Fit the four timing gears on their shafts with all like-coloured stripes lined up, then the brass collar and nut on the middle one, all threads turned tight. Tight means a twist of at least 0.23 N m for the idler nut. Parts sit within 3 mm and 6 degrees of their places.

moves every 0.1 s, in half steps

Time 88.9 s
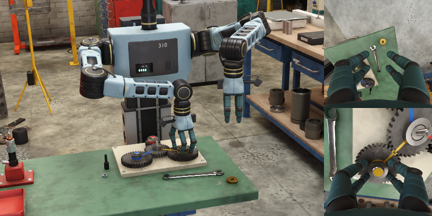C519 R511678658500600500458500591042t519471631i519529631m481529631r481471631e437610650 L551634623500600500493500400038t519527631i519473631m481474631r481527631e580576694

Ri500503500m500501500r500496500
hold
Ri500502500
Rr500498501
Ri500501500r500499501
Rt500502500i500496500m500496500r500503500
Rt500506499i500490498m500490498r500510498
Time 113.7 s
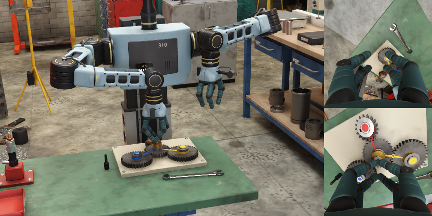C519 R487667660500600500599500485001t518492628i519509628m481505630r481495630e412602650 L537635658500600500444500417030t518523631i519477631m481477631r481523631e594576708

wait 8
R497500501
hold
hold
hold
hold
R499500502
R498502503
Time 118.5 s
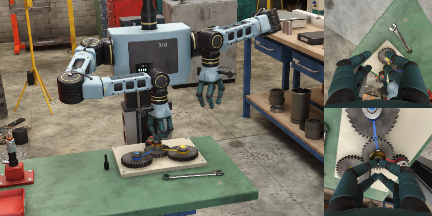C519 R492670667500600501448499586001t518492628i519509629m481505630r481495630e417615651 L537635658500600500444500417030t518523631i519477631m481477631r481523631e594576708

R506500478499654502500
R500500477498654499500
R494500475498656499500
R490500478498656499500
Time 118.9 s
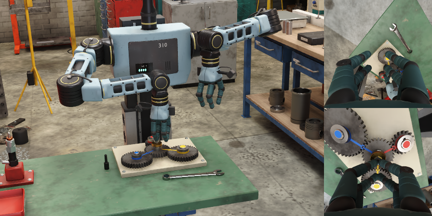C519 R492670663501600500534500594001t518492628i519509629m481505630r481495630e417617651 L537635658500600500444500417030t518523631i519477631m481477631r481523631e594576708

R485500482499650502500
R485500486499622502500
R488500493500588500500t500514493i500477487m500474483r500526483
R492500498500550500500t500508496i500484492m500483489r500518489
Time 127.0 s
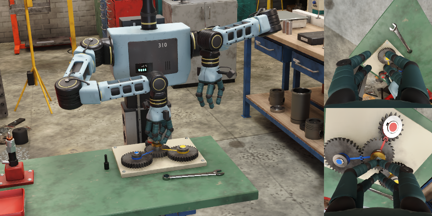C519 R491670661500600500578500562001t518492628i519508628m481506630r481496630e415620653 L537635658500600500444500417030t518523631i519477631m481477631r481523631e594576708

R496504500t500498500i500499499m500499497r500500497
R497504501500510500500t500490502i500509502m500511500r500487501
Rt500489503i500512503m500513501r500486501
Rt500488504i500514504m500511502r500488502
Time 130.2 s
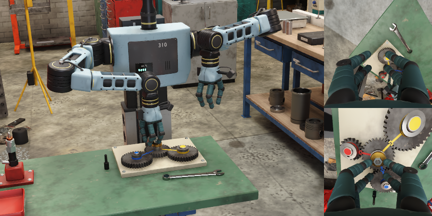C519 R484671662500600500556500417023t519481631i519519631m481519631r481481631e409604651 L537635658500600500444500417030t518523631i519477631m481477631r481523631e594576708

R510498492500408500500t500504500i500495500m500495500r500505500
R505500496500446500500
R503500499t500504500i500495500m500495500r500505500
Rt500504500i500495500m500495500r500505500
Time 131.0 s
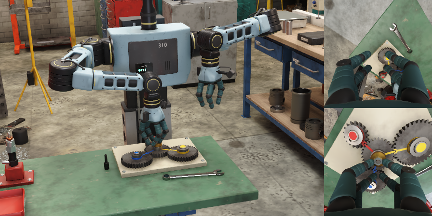C519 R485671661500600500585500447016t519484631i519516631m481509631r481491631e411603651 L537635658500600500444500417030t518523631i519477631m481477631r481523631e594576708

Rm500495500r500505500
Rt500508497i500488495m500490495r500510495
Rt500516494i500476489m500479488r500521488
R499498502500498500500t500521490i500468482m500471480r500528480
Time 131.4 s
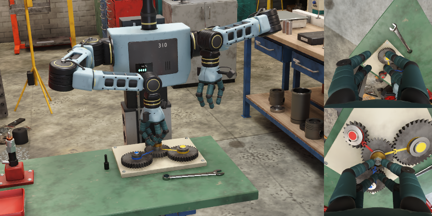C519 R485671661500600500585500447011t519486630i519514630m481506631r481495631e411603651 L537635658500600500444500417030t518523631i519477631m481477631r481523631e594576708

Ri500470483
Rt500516493i500475486m500475484r500524484
R498504503500500500500i500478487m500474483r500525483
Rt500514493i500476486m500473482r500526482
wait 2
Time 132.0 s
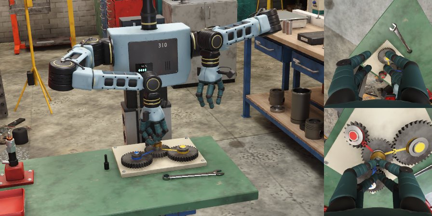C519 R485670661500600500585500448001t519491628i519508628m481505630r481495630e411603651 L537635658500600500444500417030t518523631i519477631m481477631r481523631e594576708

R495504504500518500500t500516491i500473483m500470478r500529479
R493504508500542500500t500517491r500530478
R488504512499582502500t500518490i500472481m500469476r500531477
R485504517499618502500i500471481m500468476r500532476
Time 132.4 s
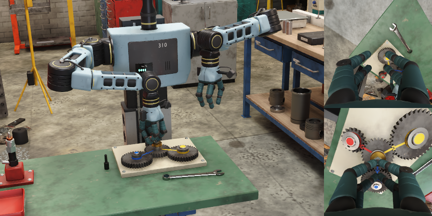C519 R484670662500600500567500426001t519491628i519508628m481505630r481495630e410604651 L537635658500600500444500417030t518523631i519477631m481477631r481523631e594576708

R487504522499642502500t500519490i500470480m500467475r500533475
R489504526500652500500t500520489i500469479m500466474r500533474
R496504527500656500500t500520488i500468477m500466472r500534472
R503504527502656501500t500521487i500467476m500465471r500535471e507516500
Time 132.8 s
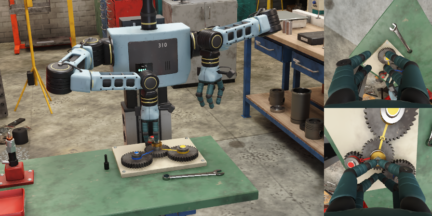C519 R483670665500600499499499400001t519491628i519508629m481505630r481495630e408606651 L537635658500600500444500417030t518523631i519477631m481477631r481523631e594576708

R508504526502656501500e517516498
R512504523501656503500t500522486i500466474m500463469r500536469e523516497
R517504519501658503500e523520497
R520504517502658501500t500524485i500464472m500462467r500538467e524520498
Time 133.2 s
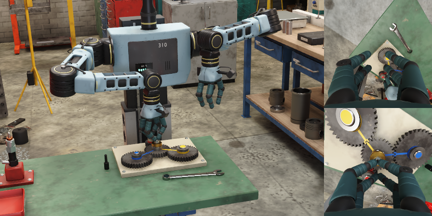C519 R485670669500600500422500437001t519491628i519508629m481505630r481496630e411608651 L537635658500600500444500417030t518523631i519477631m481477631r481523631e594576708

R522504510500658500500i500464471m500461466r500538466
R523504504500656500500t500525484i500463470m500461465r500539465
R523504500500656500500t500525483i500462468m500460463r500539463
R523504493500656500500
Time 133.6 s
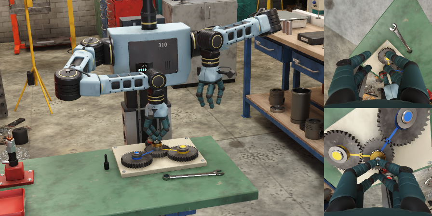C519 R489670670500600500405500532001t519491628i519508629m481505630r481496630e415612651 L537635658500600500444500417030t518523631i519477631m481477631r481523631e594575708

R520504489500658500500t500527482i500461466m500459461r500540461
R516504484500658500500i500460465m500459459r500541460
R512504479500658500500
R506504478500656500500
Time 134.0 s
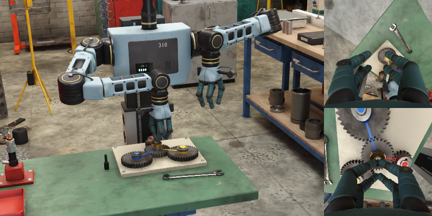C519 R492670667500600500465500594001t519491628i519508629m481505630r481496630e417615651 L537635658500600500444500417030t518523631i519477631m481477631r481523631e594575708

R502504476500656500500
R495504476500658500500e490518506
R490504478500658500500e485514505
R486504480500652500500
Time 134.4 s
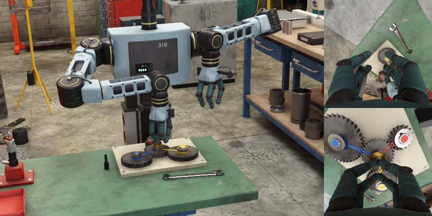C519 R492670663500600500551500586001t519491628i519508629m481505630r481496630e417618652 L537635658500600500444500417030t518523631i519477631m481477631r481523631e594576708

R485504486500626500500
R486504492500594500500m500459460
R490504497498556499500t500520489i500469478m500468474r500532474
Rt500504498i500490495m500492493r500508493
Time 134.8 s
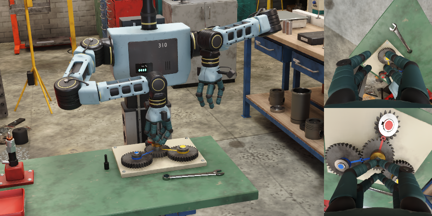C519 R490670661501600500585499552001t519491628i519508629m481505630r481496630e414620653 L537635658500600500444500417030t518523631i519477631m481477631r481523631e594576708

Rt500491503i500509502m500512501r500488501
Rt500489503i500512503m500514502r500486502
Rt500487503i500514503m500512502r500487502
Rt500487503i500513502
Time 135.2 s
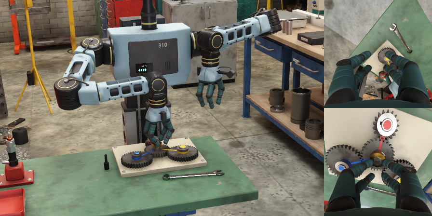C519 R490671661501600500588500548022t519481631i519518631m481517631r481483631e414620653 L537635658500600500444500417030t518523631i519477631m481477631r481523631e594576708

Rt500495501i500504500
R499498502500498500500t500501500i500499500
R501498505500482500500t500503500
R505498507500458500500
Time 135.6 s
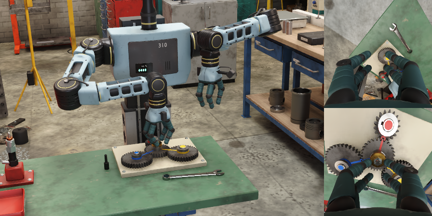C519 R490671661501600500586500550025t519479631i519520631m481519631r481481631e414620653 L537635658500600500444500417030t518523631i519477631m481477631r481523631e594576708

R509500512500418500500t500502500
R512500516500384500500
R509500519500360500500
R506500525500350500500
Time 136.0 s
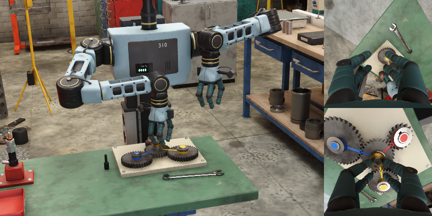C519 R492671663500600500536500593022t519481631i519519631m481519631r481481631e416619652 L537635658500600500444500417030t518523631i519477631m481477631r481523631e594576708

R501498526498346499500
R496498527501344498500
R490498524501344498500
R485500521500346500500
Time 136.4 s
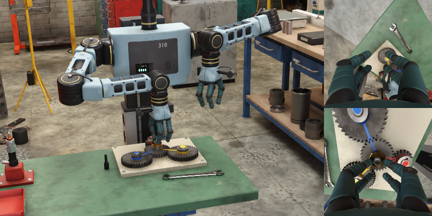C519 R491671667500600501450500587022t519481631i519519631m481519631r481481631e417616651 L537635658500600500444500417030t518523631i519477631m481477631r481523631e594576708

R482500519500346500500
R479500516500346500500e486474496
R475498511501344498500
R474498505501344498500
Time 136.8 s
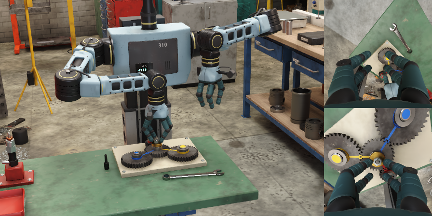C519 R489671670500600500404500527022t519481631i519519631m481519631r481481631e415612651 L537635658500600500444500417030t518523631i519477631m481477631r481523631e594576708

R473498498501344498500
R475500492500346500500
R478500490500346500500
R481500484500344500500
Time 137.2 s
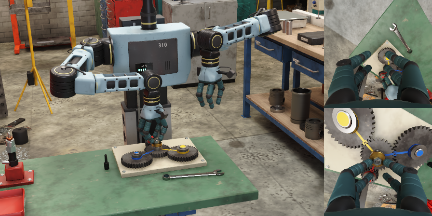C519 R485671669500600500418500442022t519481631i519519631m481519631r481481631e411609651 L537635658500600500444500417030t518523631i519477631m481477631r481523631e594576708

R485500482501344498500
R490498478501344498500
R495498476501344498500e491478499
R500498477498344499500
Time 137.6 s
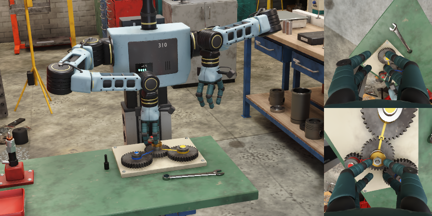C519 R483671664500600500505500400022t519481631i519519631m481519631r481481631e409606651 L537635658500600500444500417030t518523631i519477631m481477631r481523631e594576708

R506500478498344499500
R511500481498350499500
R511500485500376500500
R510498492500408500500t500506500i500495500m500495500r500505500
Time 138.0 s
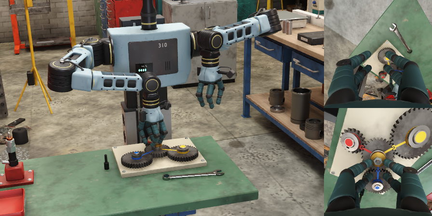C519 R484671661500600500575500434022t519481631i519519631m481519631r481481631e410604651 L537635658500600500444500417030t518523631i519477631m481477631r481523631e594576708

R506498497500446500500
Rt500506500i500495500m500495500
Rt500501499i500495500m500495500r500505500
Ri500500499m500495500r500505500
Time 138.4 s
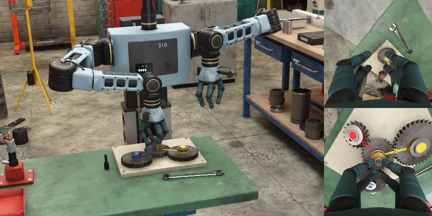C519 R485671661500600500585500448014t519485632i519515632m481513631r481487631e411604651 L537635658500600500444500417030t518523631i519477631m481477631r481523631e594576708

R499500502i500500499m500495500
Rt500501500m500495500r500505500
Rt500501500m500495500r500505500
Rt500500501m500495500r500505500
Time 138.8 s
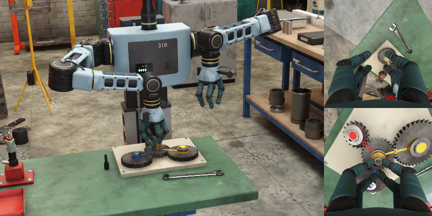C519 R485671661500600500585500448015t519485631i519516631m481507631r481492631e411604651 L537635658500600500444500417030t518523631i519477631m481477631r481523631e594576708

Rt500501500m500498500r500503500
Rt500514494i500480491m500481489r500519490
Rt500527484i500463476m500465472r500535473
Rt500534476i500454462m500457456r500543457
Rt500527481i500462469m500459461r500540461
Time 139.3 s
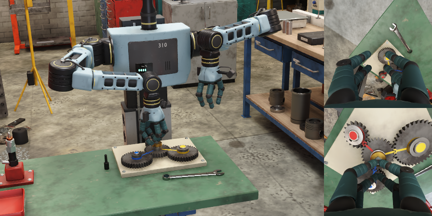C519 R485670661500600500585500448001t519492628i519509628m481504630r481495630e410603651 L537635658500600500444500417030t518523631i519477631m481477631r481523631e594576708

Rt500526482i500462468r500540461
Ri500461467m500459459r500541460
Rt500527481
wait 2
R496502502500514500500
R494502506500534500500
R489502510500574500500
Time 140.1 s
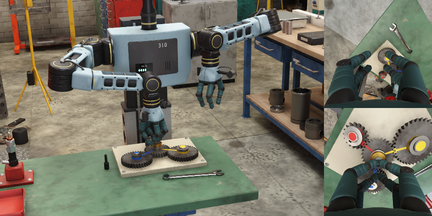C519 R485670661500600500582500442001t519492628i519509628m481504630r481495630e410604651 L537635658500600500444500417030t518523631i519477631m481477631r481523631e594576708

R488502516499612502500
R488502521499640502500
R492502525499652502500e497508501
R497504526500654500500
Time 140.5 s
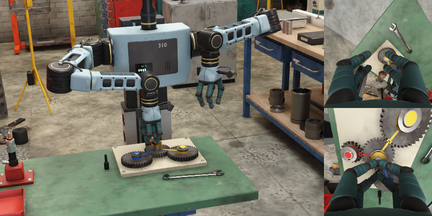C519 R483670664500600499526500403001t519492628i519509628m481504630r481495630e409605651 L537634658500600500444500417030t518523631i519477631m481477631r481523631e594576708

R503502527502656501500
R508502526502656501500
R515502522502656501500
R518504520499656502500
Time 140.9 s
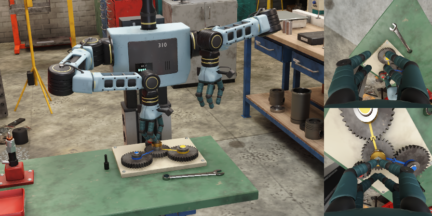C519 R484671668500600500442500419001t519492628i519509628m481504630r481495630e410608651 L537635658500600500444500417030t518523631i519477631m481477631r481523631e594576708

R521504515499650502500
R518504508500622500500
R514502504502590501500
R511502502501566498500e512504500
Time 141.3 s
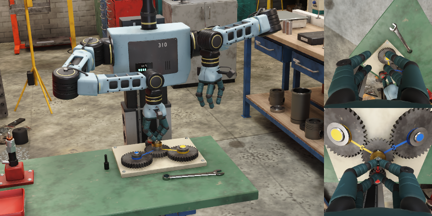C519 R487671670500600500402500479001t519492628i519509628m481504630r481495630e413611651 L537634658500600500444500417030t518523631i519477631m481477631r481523631e594576708

R509504501500556500500
R509504501500552500500
R507504500500550500500
R508502498501550498500
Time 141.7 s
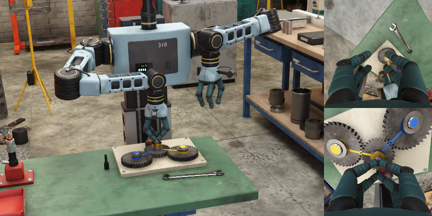C519 R488671670500600500400500509001t519492628i519509628m481504630r481495630e415611651 L537635658500600500444500417030t518523631i519477631m481477631r481523631e594575708

R508502498501550498500
R508504498500550500500
R508504498500550500500
R506504497500550500500
